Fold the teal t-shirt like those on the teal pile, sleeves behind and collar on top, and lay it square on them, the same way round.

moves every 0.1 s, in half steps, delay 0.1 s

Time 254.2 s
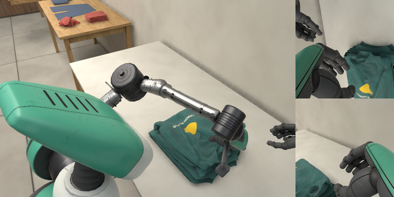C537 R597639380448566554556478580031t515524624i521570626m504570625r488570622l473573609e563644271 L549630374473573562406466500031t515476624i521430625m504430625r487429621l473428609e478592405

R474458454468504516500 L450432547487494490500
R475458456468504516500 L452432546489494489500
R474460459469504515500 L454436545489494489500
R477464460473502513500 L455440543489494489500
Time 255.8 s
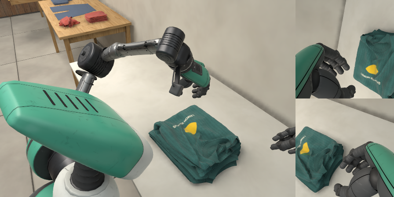C537 R586622359433570525559529575031t515524624i521570626m504570625r488570622l473573609e564629270 L528602394482587546402482496032t518475624i521428626m504430625r487429621l473428609e454587423

Lt546447468i505438476m500440492r497448493l493478496
Lt520440457i504453474m500435475r496437478l490462485
Lt494452463i502476482m501458476r497456479l491462479
Lt486472478i501492492l495477485
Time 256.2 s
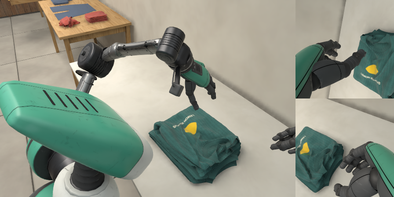C537 R586623359433570525559529575031t515524624i521570626m504570625r488570622l473573609e564629270 L528602394482587546402482496039t571416588i526363604m504359613r484370610l464397601e454587423

Lt491489491i501495495m500493493r499492492
Lt495496498m500497497r499494494l499494494
Rt504502500i500504500m500501500 Ll499495495
Rt527513498i501523500m500512503r500505501
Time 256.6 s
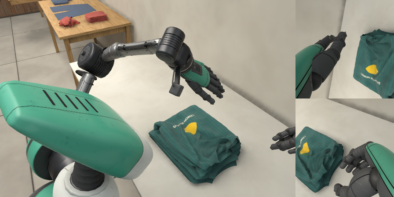C537 R586623359433570525559529575031t515524624i521570626m504570625r488570622l473573609e564629270 L528602394482587546402482496030t557397574i527357597m504347602r482356598l461379587e454587423

Rt547534486i503546492m500543501r498524502l497509500
Rt547552469i505562475m500560492r497546496l493521496
Rt522561457i504547475m500561479r496557483l490538485
Rt494551461i502523484m501541476r497548476l491538479
